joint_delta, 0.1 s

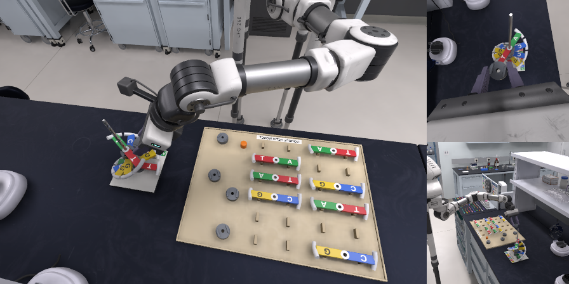R joints -28 98 81 91 68 61 22, 771 -311 246, 7 -64 -77, -99 -10 0, 38. Torso joints 676. Base. Camera 1009 -78 668, -52 -14 -84, -17 98 -6

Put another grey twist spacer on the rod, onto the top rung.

R515569503538527459335492 B500500500
